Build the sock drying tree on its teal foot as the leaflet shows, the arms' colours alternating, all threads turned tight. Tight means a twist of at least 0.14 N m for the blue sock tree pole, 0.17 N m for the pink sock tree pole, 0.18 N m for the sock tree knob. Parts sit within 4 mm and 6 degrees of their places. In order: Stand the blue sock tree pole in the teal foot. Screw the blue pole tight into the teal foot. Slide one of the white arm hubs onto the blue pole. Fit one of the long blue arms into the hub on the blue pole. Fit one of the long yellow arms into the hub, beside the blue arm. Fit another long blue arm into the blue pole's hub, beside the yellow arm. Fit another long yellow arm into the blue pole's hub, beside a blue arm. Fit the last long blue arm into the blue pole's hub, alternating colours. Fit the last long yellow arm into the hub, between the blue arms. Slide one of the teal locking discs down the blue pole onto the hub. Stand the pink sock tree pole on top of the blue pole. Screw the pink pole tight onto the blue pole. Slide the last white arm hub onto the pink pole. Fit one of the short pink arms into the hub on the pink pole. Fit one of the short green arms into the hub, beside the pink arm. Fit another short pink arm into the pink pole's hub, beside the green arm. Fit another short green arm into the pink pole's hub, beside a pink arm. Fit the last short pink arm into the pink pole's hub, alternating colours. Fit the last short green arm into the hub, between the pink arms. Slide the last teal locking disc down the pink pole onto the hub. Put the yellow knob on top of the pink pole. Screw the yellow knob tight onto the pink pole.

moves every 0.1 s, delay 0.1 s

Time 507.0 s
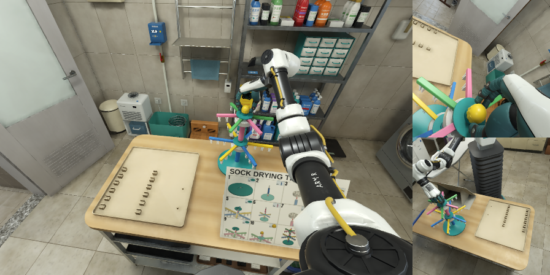C542 R537604416500600500412500547033t515523625i524571626m506570625r490541566l478539559e553581332 E470542

hold
Rt501501500
Rt501504500i500496500m500497500
R500498498t500506500i500494500m500495500
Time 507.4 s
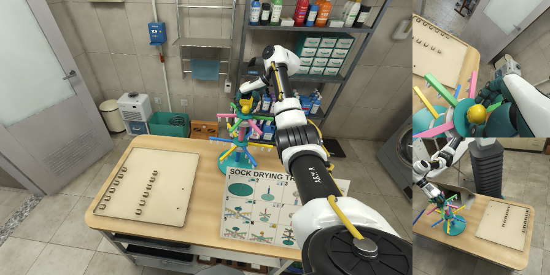C542 R537604416499600500408499539032t515523625i524570626m506570625r490541566l478539559e551578334 E470542

R500498497t500506500i500494500m500495500
R500498497500501500500t500505499i500498499m500499499
R500498497500503500500t501511497i499496498m500497498r500500498l501500498
R500498497500509500500t501514496i499494498m500496498r500500497
